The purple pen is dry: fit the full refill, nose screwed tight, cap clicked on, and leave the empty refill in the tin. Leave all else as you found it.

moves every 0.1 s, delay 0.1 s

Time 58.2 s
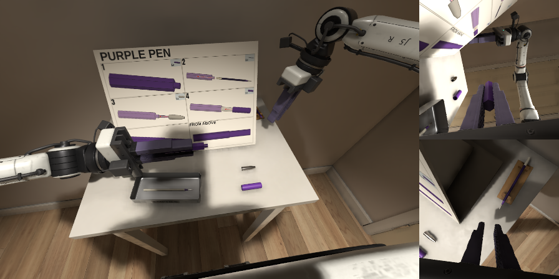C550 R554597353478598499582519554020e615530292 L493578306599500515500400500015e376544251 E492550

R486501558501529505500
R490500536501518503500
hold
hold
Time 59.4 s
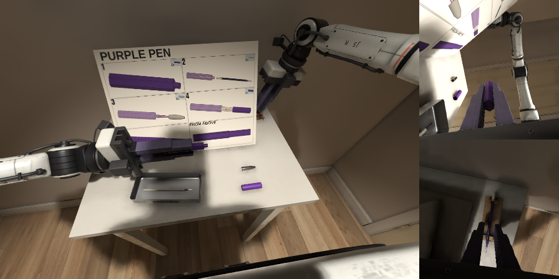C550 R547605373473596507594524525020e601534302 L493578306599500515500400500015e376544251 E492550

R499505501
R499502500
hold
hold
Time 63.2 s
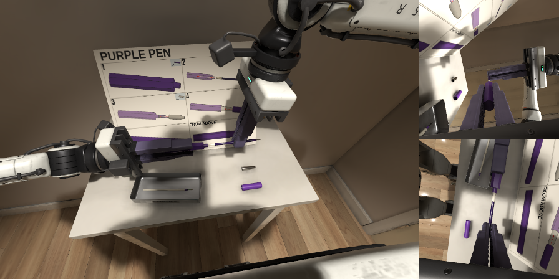C550 R519579310486599498485500599004e602518298 L493578306599500515500400500015e376544251 E492550

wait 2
R487500498
R474500497
R469500496
R471500496
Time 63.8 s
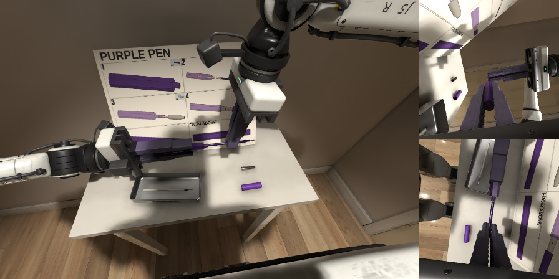C550 R513579309487599498485500599004e597517301 L493578306599500515500400500015e376544251 E492550

R481501497
R492501499500500501524
hold
hold
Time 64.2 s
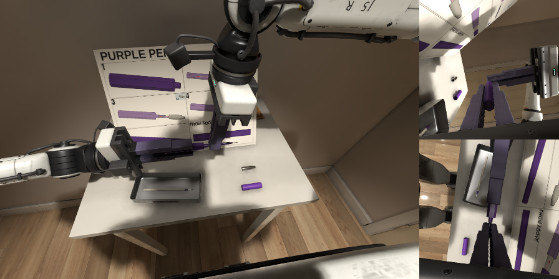C550 R505579308486599498485500599004e589516304 L493578306599500515500400500015e376544251 E492550

hold
hold
hold
R519499503
R537500505e534502485
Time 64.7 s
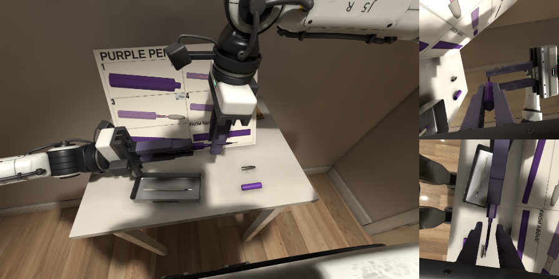C550 R505580308486599498485500599028e589517304 L493578306599500515500400500015e376544251 E492550

R544502505
R542506505500500498500
R532521505501500495500
R522538504501500493500
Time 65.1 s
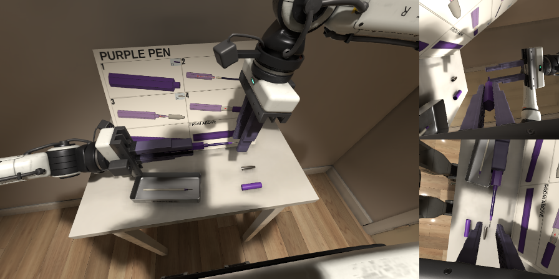C550 R522581310486599498485500599028e605519297 L493578306599500515500400500015e376544251 E492550

R514548502501499491500
R509547502501499491500
R504528501e490506507
R501509500501500498500
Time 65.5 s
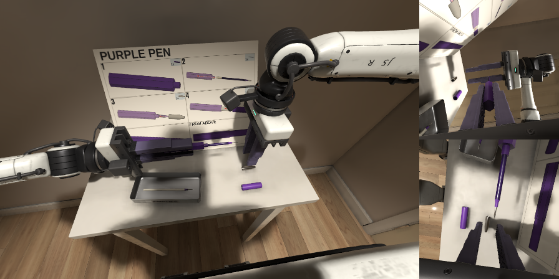C550 R530600312498600500484500599028e604526299 L493578306599500515500400500015e376544251 E492550

hold
hold
R501508499500501500500
R501516497
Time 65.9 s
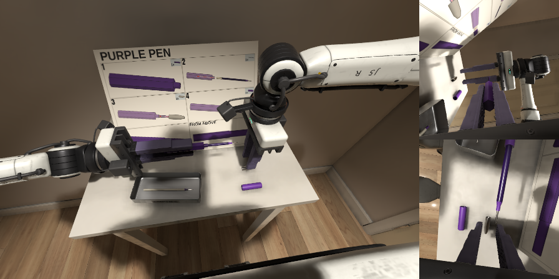C550 R530602312500600500484500599028e603526299 L493578306599500515500400500015e376544251 E492550

R501518497499501501500
R500515498
R500510499500500500500
R500505500
